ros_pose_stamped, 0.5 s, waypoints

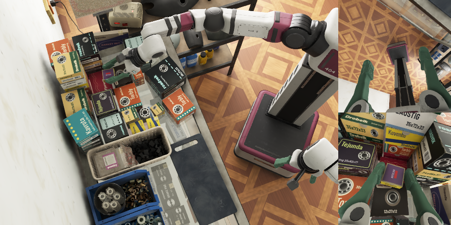R 437 -773 111, 54 -66 -53, -77 -63 -1, 43. L 524 -57 200, 0 0 -100, 0 -100 0, 100. Camera 906 -316 1336, -32 -15 -94, -42 91 0
right_pose: {position: {x: 0.4370, y: -0.7727, z: 0.1108}, orientation: {x: 0.790, y: -0.376, z: 0.439, w: 0.206}}
right_gripper: {position: 0.0426}
left_pose: {position: {x: 0.5239, y: -0.0571, z: 0.2000}, orientation: {x: -1.000, y: -0.001, z: -0.001, w: 0.000}}
left_gripper: {position: 0.1000}

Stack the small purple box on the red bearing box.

right_pose: {position: {x: 0.4558, y: -0.7948, z: 0.0830}, orientation: {x: 0.789, y: -0.377, z: 0.436, w: 0.211}}
right_gripper: {position: 0.0409}
left_pose: {position: {x: 0.5242, y: -0.0564, z: 0.1996}, orientation: {x: -1.000, y: -0.001, z: 0.000, w: 0.000}}
